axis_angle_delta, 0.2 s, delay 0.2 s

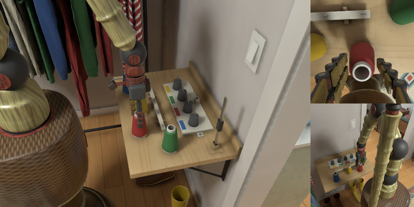R 415 -51 93, 1 0 -100, -15 -99 0, 56. Base. Camera 221 -722 786, 27 69 -67, 93 -37 0

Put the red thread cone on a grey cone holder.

position: 0.0 0.0 0.0; gripper: 4.1
base: 0.0 0.0 0.0
